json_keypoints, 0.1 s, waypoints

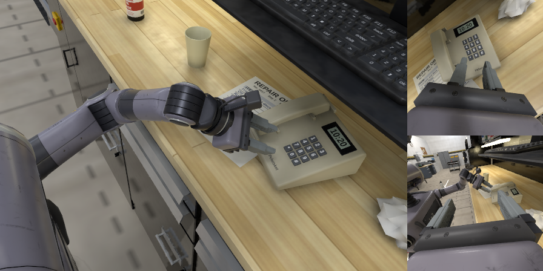R 421 -279 258, 14 99 -7, 99 -14 5, 94. L 563 79 102, 78 -28 -56, -56 -70 -44, 36. Camera 173 -256 617, 39 57 -72, 85 -52 5
{"right": {"points": [404.1, -397.1, 266.0, 364.3, -270.9, 254.9, 477.1, -286.3, 260.5]}, "left": {"points": [469.8, 111.9, 168.8, 547.6, 59.2, 89.0, 579.4, 98.4, 114.0]}}

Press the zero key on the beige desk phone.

{"right": {"points": [404.3, -397.1, 265.8, 364.5, -270.8, 254.7, 477.3, -286.3, 260.3]}, "left": {"points": [447.8, 118.2, 172.6, 525.6, 66.0, 92.8, 556.8, 104.3, 117.2]}}
